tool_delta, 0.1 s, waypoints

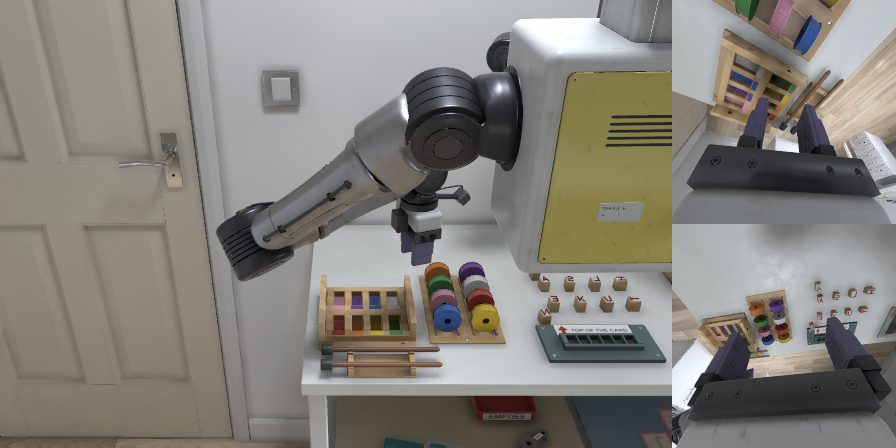R 337 496 1272, 0 100 0, 100 0 -1, 94. L 144 637 1032, 0 100 0, 30 0 -95, 38. Base. Camera 824, -1 49 87, 100 1 0

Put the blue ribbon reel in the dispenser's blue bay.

R500500500 L543525522500500528500 B500500500
